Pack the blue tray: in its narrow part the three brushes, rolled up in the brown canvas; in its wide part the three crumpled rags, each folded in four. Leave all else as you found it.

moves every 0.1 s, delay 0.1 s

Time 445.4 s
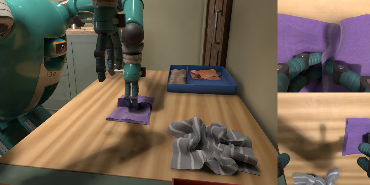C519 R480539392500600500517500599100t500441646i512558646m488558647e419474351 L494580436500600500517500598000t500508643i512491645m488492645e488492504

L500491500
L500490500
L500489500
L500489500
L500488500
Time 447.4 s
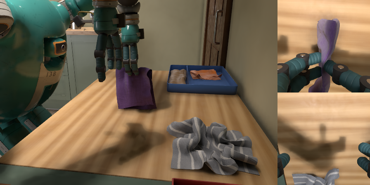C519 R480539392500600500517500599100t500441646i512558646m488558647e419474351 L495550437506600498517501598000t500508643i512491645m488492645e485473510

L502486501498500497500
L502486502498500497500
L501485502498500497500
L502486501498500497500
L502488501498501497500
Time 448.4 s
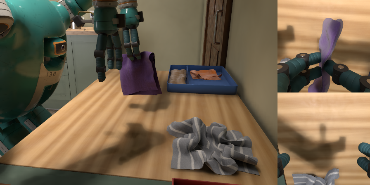C519 R480539392500600500517500599100t500441646i512558646m488558647e419474351 L496538438514599493518505598000t500508643i512491645m488492645e483466515

hold
hold
hold
hold
hold
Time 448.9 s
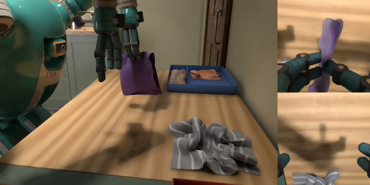C519 R480539392500600500517500599100t500441646i512558646m488558647e419474351 L496538438513599493518505598000t500508643i512491645m488492645e483467515

hold
hold
hold
B504500500
B512500500
B517500500
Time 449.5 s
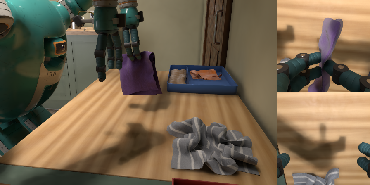C519 R480538392500600500517500599100t500441646i512558646m488558647e419474351 L497538438514599493518505598000t500508643i512491645m488492645e483467515

B513500500
hold
hold
hold
hold
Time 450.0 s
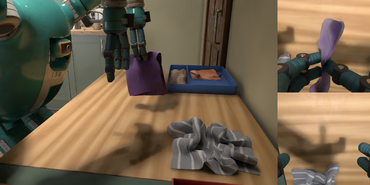C519 R485538391500600500517500599100t500441646i512558646m488558647e424474350 L501538437514599493518505598000t500508643i512491645m488492645e488467514

hold
hold
hold
L508500504499500500500
L517500509498500500500
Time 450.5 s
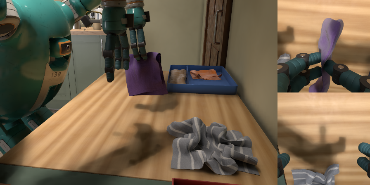C519 R485539391500600500517500599100t500441646i512558646m488558647e424474350 L502538437514599493518505598000t500508643i512491645m488492645e488467514

L522500511498500500500
L521500511497500500500
L521500510497501500500
L521499510497501500500
L522500510498500500500
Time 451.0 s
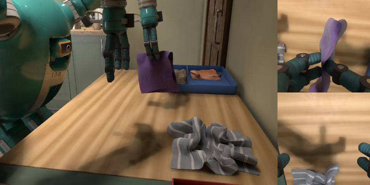C519 R485539391500600500517500599100t500441646i512558646m488558647e424474350 L513538442513598488519510598000t500508643i512491645m488492645e491469522

L523500510497500500500e503503511
L523500510497500500500
L523499509497500500500
L524500509497501500500
L524500510497501500500
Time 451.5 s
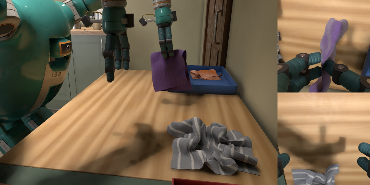C519 R485539391500600500517500599100t500441646i512558646m488558647e424474350 L525538447513598482519515597000t500508643i512491645m488492645e494472528

L524500510497500500500
L524500509497500500500
L526501509497501501500
L529501508496501501500e503509502
L532503508496500500500
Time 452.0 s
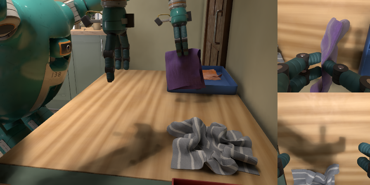C519 R485539391500600500517500599100t500441646i512558646m488558647e424474350 L539539453511597477520521596000t500508643i512491645m488492645e496478532

L533503508496500500500
L534504508496501500500
L534505508496501500500
L531506508496501500500
L526506508496501501500
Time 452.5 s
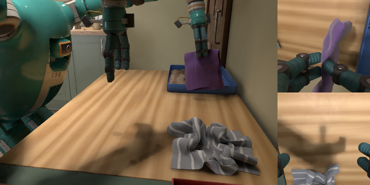C519 R485539391500600500517500599100t500441646i512558646m488558647e424474350 L557541457510595469521528594000t500508643i512491645m488492645e498486529

L520506508496500501500
L515507509496500500500
L509507509496501500500
L506507509496501500500
L504508508495500501500
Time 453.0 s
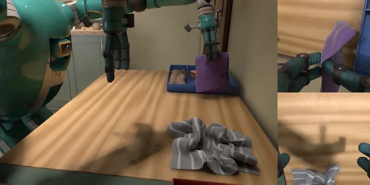C519 R485539391500600500517500599100t500441646i512558646m488558647e424474350 L565544461509592462522535591000t500508643i512491645m488492645e499493527

L503509508495500501500
L502511508495501501500
L502512507495501501500e501506511
L502512507495501501500
L501510506495501500500
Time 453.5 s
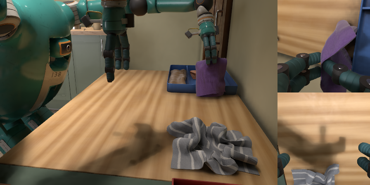C519 R485538391500600500517500599100t500441646i512558646m488558647e424474350 L567550465507588454522544587000t500508643i512491645m488492645e500497533

L501508504
hold
hold
L500500499500500501500
L500500500
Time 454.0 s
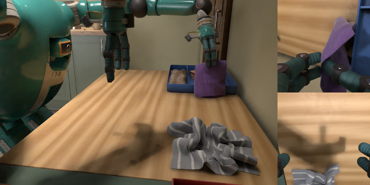C519 R485539391500600500517500599100t500441646i512558646m488558647e424474350 L567552466506587450523547585000t500508643i512491645m488492645e501499536

hold
hold
hold
L499500499
hold
hold
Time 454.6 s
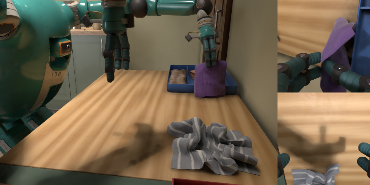C519 R485539391500600500517500599100t500441646i512558646m488558647e424474350 L567552466506587450522547585000t500508643i512491645m488492645e501499536

hold
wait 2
L501505505499500500500
L503509510497500500500
L504511512497500501500
L504510512497500501500
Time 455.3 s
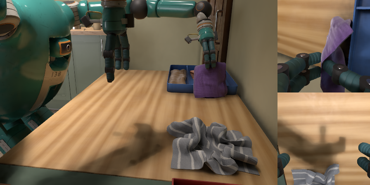C519 R485539391500600500517500599100t500441646i512558646m488558647e424474350 L567555469506585448522549584000t500508642i512491645m488492645e501501538

L503510512497500500500
L504510513497500500500
L503509513497500500500
L503508513498500500500
L503508513498500501500
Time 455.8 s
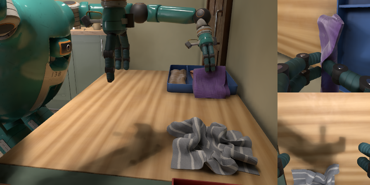C519 R485539391500600500517500599100t500441646i512558646m488558647e424474350 L569560476505583444522554581000t500508642i512491645m488492645e501505543

L504507513498500501500
L504507514498500500500
L503507514
L503506514499500500500
L503506514498500501500m500522489
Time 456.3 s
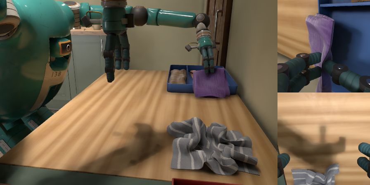C519 R485539391500600500517500599100t500441646i512558646m488558647e424474350 L571563483505581441522556580000t500508642i512491645m488492645e500509547

L503505514
L503505514499500500500
L503505514
L503504514499500500500
L502502509
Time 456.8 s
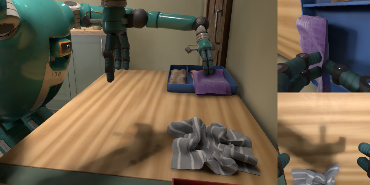C519 R485539391500600500517500599100t500441646i512558646m488558647e424474350 L573566490504580440521558578000t500508643i512491645m488492645e500512549

hold
L500500500
hold
hold
hold
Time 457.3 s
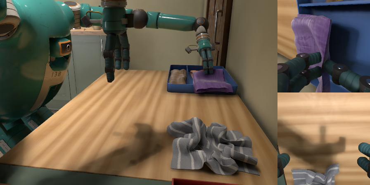C519 R485539391500600500517500599100t500441646i512558646m488558647e424474350 L573566492504579439521559578000t500508643i512491645m488492645e499512550

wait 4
L501501505
L502501509499499500500
L502502512
L502502512
L502501511
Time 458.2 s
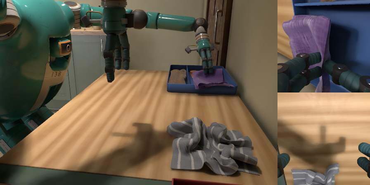C519 R485539391500600500517500599100t500441646i512558646m488558647e424474350 L574567496505579438520560578000t500508643i512491645m488492645e499513551

L502501511499500500500
L502501511
L503502512
L503501511
L502501511
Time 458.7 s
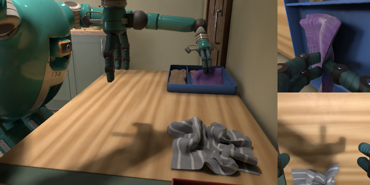C519 R485539391500600500517500599100t500441646i512558646m488558647e424474350 L575568502505578438520560577000t500508643i512491645m488492645e499514552

L502501512
L502502512
L502501511
L502501512500499500500
L503500512
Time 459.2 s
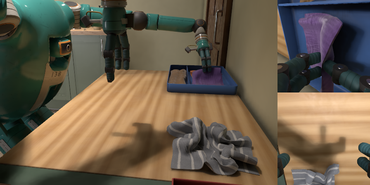C519 R485539391500600500517500599100t500441646i512558646m488558647e424474350 L576568508505578438520560577000t500508643i512491645m488492645e499515551

L503501513
L503500511
L502501511500500499500
hold
L500500503
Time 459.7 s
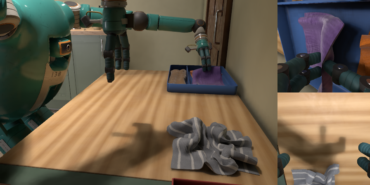C519 R485539391500600500517500599100t500441646i512558646m488558647e424474350 L577569514506578438520560577000t500508643i512491645m488492645e500515547

hold
hold
hold
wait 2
L501501504
L501502507501499499500e500499509
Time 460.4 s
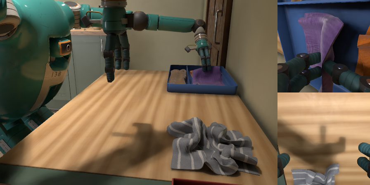C519 R485539391500600500517500599100t500441646i512558646m488558647e424474350 L577569514506578438520560577000t500508643i512491645m488492645e499515548

L501502507e497498515
L500503509501499499500
L501502507501499499500
L501502507501499499500
L501503506
